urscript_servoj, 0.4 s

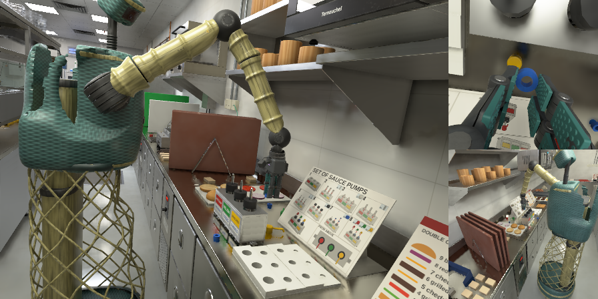R joints 129 0 -13 103 22 -29 152, 733 -338 168, 0 0 -100, 0 100 0, 25. Torso joints 833. Base. Camera 241 -1396 544, 24 95 -19, 97 -23 11
servoj([2.2573, -0.0039, -0.2334, 1.7974, 0.3876, -0.5082, 2.6535])
rq_move(198)
set_torso([0.833])
set_base([0.000, 0.000, 0.0000])

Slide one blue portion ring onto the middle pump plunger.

servoj([2.3892, 0.0002, -0.1858, 1.9175, 0.2746, -0.4983, 2.4540])
rq_move(229)
set_base([0.000, 0.000, 0.0004])
